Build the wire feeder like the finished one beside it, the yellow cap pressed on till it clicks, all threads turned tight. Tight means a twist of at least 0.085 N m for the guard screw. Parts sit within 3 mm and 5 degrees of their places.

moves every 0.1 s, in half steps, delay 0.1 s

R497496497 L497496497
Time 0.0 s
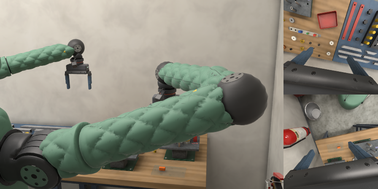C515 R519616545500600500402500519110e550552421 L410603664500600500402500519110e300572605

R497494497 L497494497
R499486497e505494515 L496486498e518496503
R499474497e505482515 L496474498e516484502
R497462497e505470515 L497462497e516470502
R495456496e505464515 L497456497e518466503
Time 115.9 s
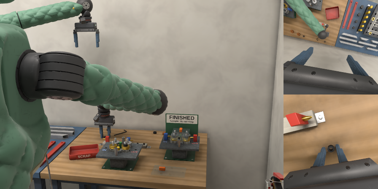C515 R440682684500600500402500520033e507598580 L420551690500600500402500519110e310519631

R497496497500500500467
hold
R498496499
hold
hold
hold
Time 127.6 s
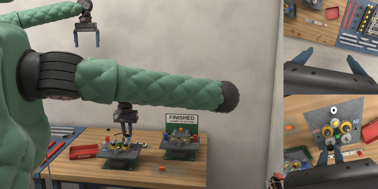C515 R476650611503599517402500520020e563576514 L421551690500600500402500519110e310520631

R497508497
R496514498
R498518499
R498520499
R497522497
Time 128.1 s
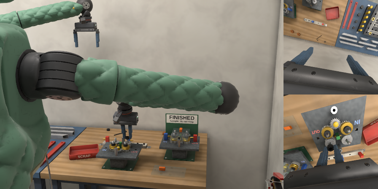C515 R476654611503598517402500520020e563578514 L421551690500600500402500519110e310520631

R497516497
R497510497
hold
hold
hold
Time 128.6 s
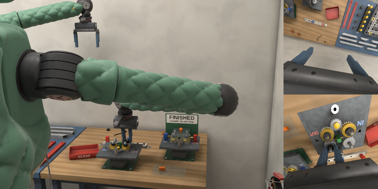C515 R476657611503598517402500520020e563579514 L421551690500600500402500519110e310520631

R497498497500500500513
hold
hold
hold
R497484501
R497466503
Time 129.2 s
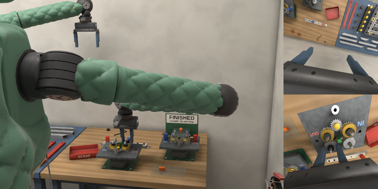C515 R476657611503598517402500520033e563579514 L421551690500600500402500519110e310520631

R489454521
R478452554503500499500
R467466582e465508585
R463484597503500499500e457512597
R461500601503500499500
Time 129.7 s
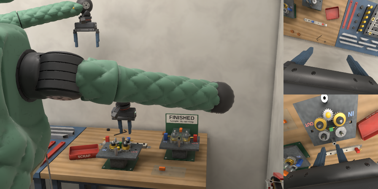C515 R472648623504598518402500520033e558579528 L420551690500600500402500519110e310520631

R461508601
R463512597504500500500
R462512595
R461516596505500498500e438520585
R462518599e433518585
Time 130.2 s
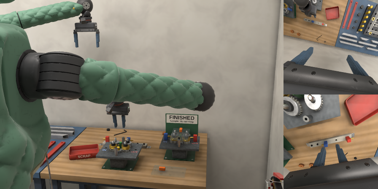C515 R463652650504598520402500520033e545584549 L421551690500600500402500519110e310520631

R464522600504500500500e431522580
R463524597504500500500e429524575
R463526597e422524574
R463526597505500498500e419522573
R464528593e415522571
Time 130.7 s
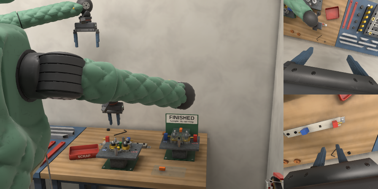C515 R454658676504597522402500520033e528588567 L420551690500600500402500519110e310519631

R464528593504500500500e409524569
R463530597504500500500e404522567
R464532595505500498500e398520566
R465534592505500498500
R469530582
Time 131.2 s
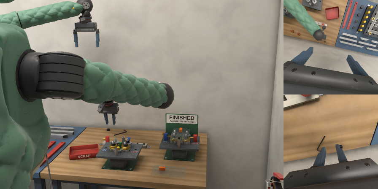C515 R445667702505597525402500520033e507592583 L420551690500600500402500519110e310519631

R474528569504500500500
R480524550
R488518530
hold
hold
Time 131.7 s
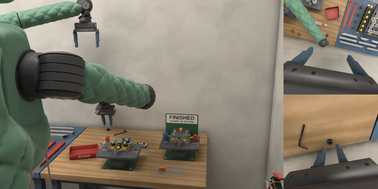C515 R440674716505596526402500520033e494595589 L420551690500600500402500519110e310519631

hold
hold
hold
hold
R501498498
hold
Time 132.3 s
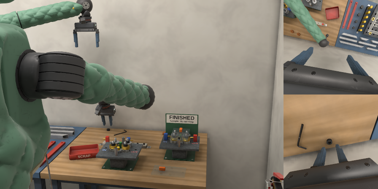C515 R440674716505596527402500520033e494595589 L420551690500600500402500519110e310519631

hold
hold
R502514496
R502532496
R502536496e461518510
R501522498
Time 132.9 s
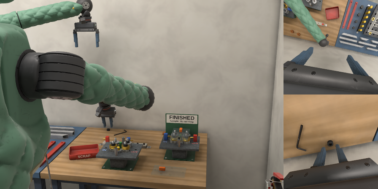C515 R441679716505596527402500520033e493597589 L420551690500600500402500519110e310519631

R498508499
hold
hold
hold
hold
hold
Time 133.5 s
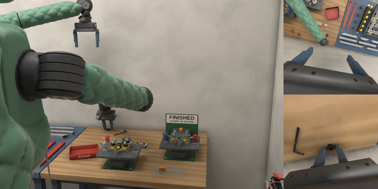C515 R441681716505596527402500520033e492597589 L420551690500600500402500519110e310519631

R499496497500500500467
hold
hold
hold
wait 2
R502488490
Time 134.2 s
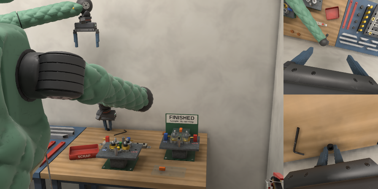C515 R441681716505596527402500520019e492597589 L420551690500600500402500519110e310519631

R503474477
R509462456
R516456429
R520456409e570494461
R521456401e574488456
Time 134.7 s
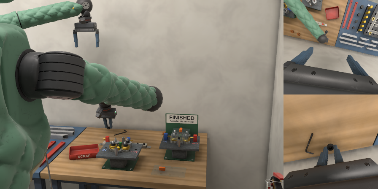C515 R443673702506596528402500520019e508595581 L420551690500600500402500519110e310519631

R522458399
R520462396
R521464394
R521464394e561488449
R520464396
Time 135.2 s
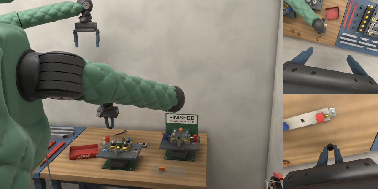C515 R449663676505596528402500520019e528591566 L421551690500600500402500519110e310520631

R519466393
R519468393
R521468394e551488443
R521468394e548484444
R519470393e547484442
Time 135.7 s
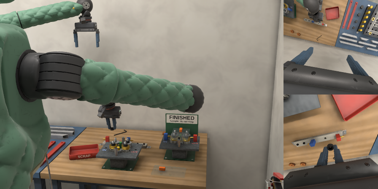C515 R455655649506596528402500520019e544587549 L421551690500600500402500519110e310520631

R519472395e544488440
R521474394e540488439
R521476394e539488436
R517482404e535486441
R517488416
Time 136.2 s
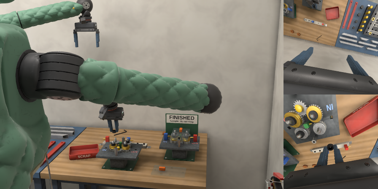C515 R460649623505596528402500520019e556582531 L421551690500600500402500519110e310520631

R512500438
R504506463
R500502485
hold
hold
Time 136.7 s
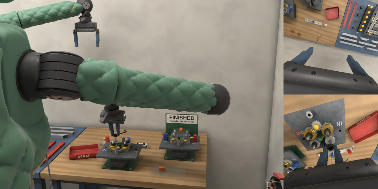C515 R462650614505596527402500520019e559581524 L420551690500600500402500519110e310520631

hold
hold
hold
R497496497
hold
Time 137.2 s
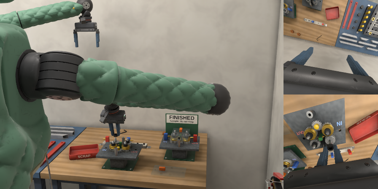C515 R462649614505596527402500520019e559581524 L421551690500600500402500519110e310520631

R496498498
R496498498
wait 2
R496502498
R496508498
R498514499
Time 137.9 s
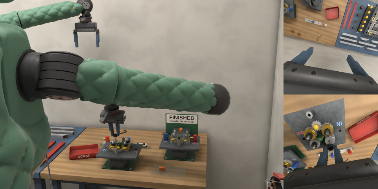C515 R461650614505596527402500520019e558582525 L421551690500600500402500519110e310520631

R499518497
R497520497
R497522497
R499518497
R499510497
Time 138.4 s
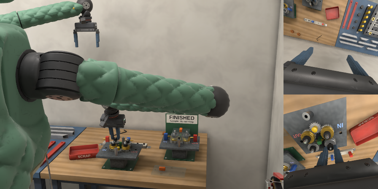C515 R462656614505596527402500520019e558584524 L421551690500600500402500519110e310520631

hold
hold
hold
R497498497500502500511
hold
R497498497500500500500
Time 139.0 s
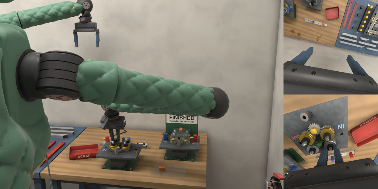C515 R462657614506596527402500521020e558585524 L421551690500600500402500519110e310520631

hold
hold
hold
R498488504
R499470508498500499500
R507464526494500500500e493484527
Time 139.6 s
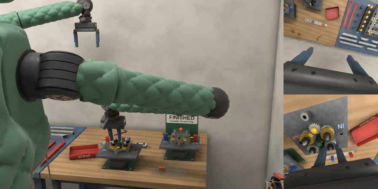C515 R462655615505596527402500520030e558584525 L421551690500600500402500519110e310520631

R515472558488500502500e487484542
R523490583483500504500e478494554
R527502593481500503500e467502564
R529514594481500503500e462508567
R528522591483500504500e460510566
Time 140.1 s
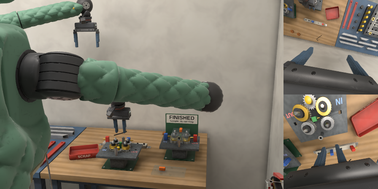C515 R468653635503599513402500520030e553582537 L421551691500600500402500519110e310520631

R524530585484500502500e456518566
R522534574487500501500
R515536558488500502500
R512534539493500501500
R505524519
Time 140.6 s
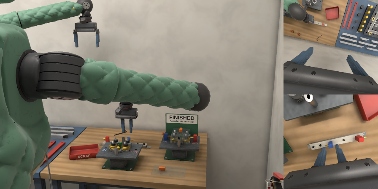C515 R474663653500600500402500520030e545586549 L421551690500600500402500519110e310520631

R501510507
hold
hold
R497496497
R497508497498500499500
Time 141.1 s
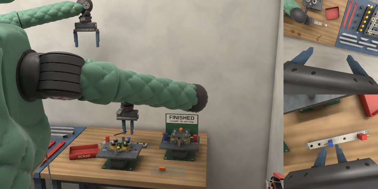C515 R475665654500600501402500520030e544586549 L420551690500600500402500519110e310520631

R499526497
R499536497
R499532497
R498518499
R496506498
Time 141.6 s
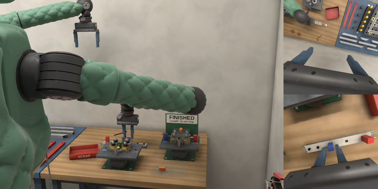C515 R475672654500600499402500520030e542590550 L421551690500600500402500519110e310520631

hold
hold
hold
R499498497500500500470
hold
hold
